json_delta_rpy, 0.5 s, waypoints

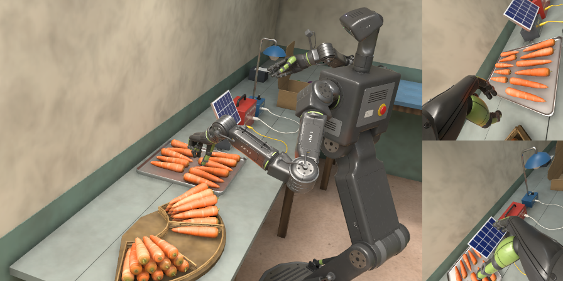R 415 10 389, 30 82 -49, 86 -45 -24, 96, tips 15 -12 123, 21 106 124, 4 106 125, -13 107 122, -28 104 102. L 277 508 154, 16 5 -98, -97 18 -15, 34, tips 14 -22 124, 24 -71 125, 6 -71 125, -10 -40 66, -22 -39 60. Base. Camera -881 1528 915, 67 -62 -41, -64 -76 9

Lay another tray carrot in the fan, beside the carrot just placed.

{"right": {"position": {"x": 0.4, "y": 0.0, "z": -0.3}, "rotation": {"roll": -0.1, "pitch": 0.0, "yaw": 0.0}}, "left": {"position": {"x": 44.7, "y": -33.9, "z": -32.2}, "rotation": {"roll": -3.5, "pitch": -2.3, "yaw": -29.2}, "thumb": {"thumb_x": 0.1, "thumb_y": -0.6, "thumb_z": 0.0}, "index": {"index_x": 0.0, "index_y": -0.1, "index_z": 0.0}, "middle": {"middle_x": 0.0, "middle_y": -0.1, "middle_z": 0.0}, "ring": {"ring_x": 0.0, "ring_y": -0.1, "ring_z": 0.0}, "little": {"little_x": 0.4, "little_y": -0.5, "little_z": -0.4}}, "base": {"forward": -0.1, "left": -0.2, "turn_left": 0.0}}
